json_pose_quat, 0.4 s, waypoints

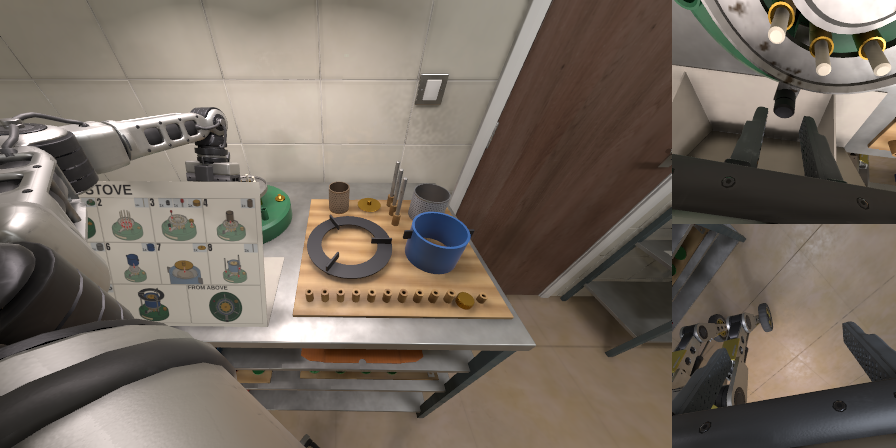R 250 -379 214, 0 0 -100, 0 -100 0, 110. L 327 549 128, -38 -18 -91, 43 -90 0, 33. Base. Head 33 41. Camera 111 46 479, 63 41 -66, 54 -84 0
{"right": {"position": [0.250, -0.379, 0.214], "rotation": [0.000, -1.000, 0.000, 0.000], "gripper": 0.110}, "left": {"position": [0.327, 0.549, 0.128], "rotation": [0.045, 0.953, 0.214, -0.209], "gripper": 0.033}, "base": [0.000, 0.000, 0.000], "head": [0.576, 0.717]}

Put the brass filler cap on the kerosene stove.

{"left": {"position": [0.361, 0.479, 0.148], "rotation": [0.031, 0.968, 0.164, -0.187]}}
